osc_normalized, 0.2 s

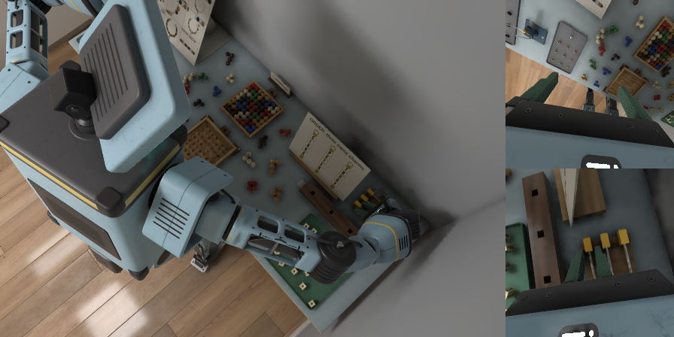R 354 -608 23, 17 53 -83, 96 -29 1, 20. L 381 193 292, 0 0 -100, 0 -100 0, 110. Base. Camera -74 -503 1310, 26 20 -94, 53 -85 -3

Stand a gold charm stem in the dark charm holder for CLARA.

[0.000, 0.000, 0.000, 0.000, 0.007, 0.001, 0.64, 0.000, 0.000, 0.000, 0.000, 0.000, 0.000, -1.00, 0.000, 0.000, 0.000]
